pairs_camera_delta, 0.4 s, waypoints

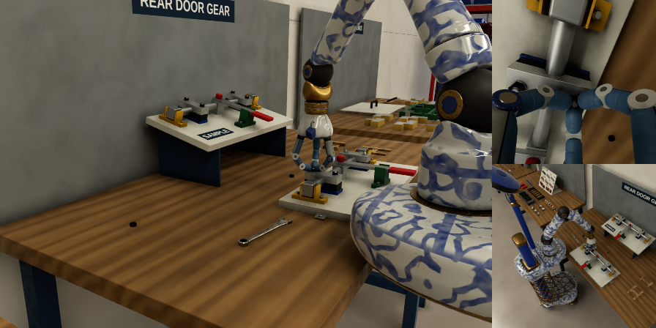R 175 16 1103, 0 96 27, -70 -19 69, 9, tips 0 -12 133, 12 7 133, -11 6 134. Base. Camera 376, 0 -96 -26

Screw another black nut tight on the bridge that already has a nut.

position x=+0 y=+2 z=+1 rotation rx=+0.0 ry=+6.7 rz=+1.9 grip=-9 thumb thumb_x=+0 thumb_y=+4 thumb_z=-4 index index_x=-8 index_y=-5 index_z=-6 middle middle_x=+7 middle_y=-4 middle_z=-6 | base forward=+0 left=+0 turn_left=+0.0
